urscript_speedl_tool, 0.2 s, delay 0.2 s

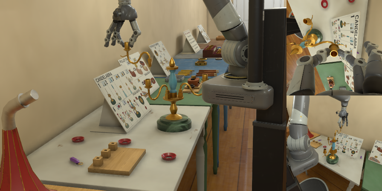R -86 157 1724, -1 100 1, -89 -1 46, 16, tips 0 -22 175, 30 95 176, 0 18 177, -30 95 176. Base. Camera 1374, -1 24 97, 100 5 0

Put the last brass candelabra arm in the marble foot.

speedl(in_tool([-0.211, 0.081, -0.018, 0.01, -0.02, 1.58]), a=5)
rq_move(252)
set_thumb([0.000, 0.000, 0.000])
set_index([0.000, 0.000, 0.000])
set_middle([0.000, 0.000, 0.000])
set_ring([0.000, 0.000, 0.000])
set_base([0.000, 0.000, 0.00])
